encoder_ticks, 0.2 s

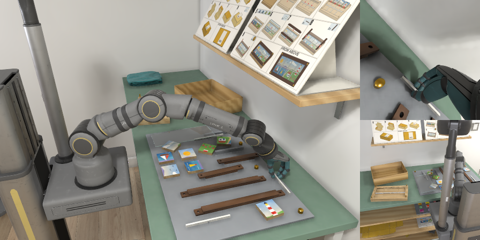R joints 17 55 -11 55 33 38 -39, 664 -190 20, 0 0 -100, 100 -2 0, 8, tips 13 29 104, 18 52 106, 4 47 105. Torso joints 439. Base. Camera 184 -862 631, 19 87 -45, 97 -23 -3
2237,2679,1928,2672,2420,2486,1606,8,13,29,104,18,52,106,4,47,105,439,0,0,2048

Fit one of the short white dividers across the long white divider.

2237,2679,1928,2673,2420,2486,1605,1,13,34,104,18,51,105,4,42,105,439,0,0,2048
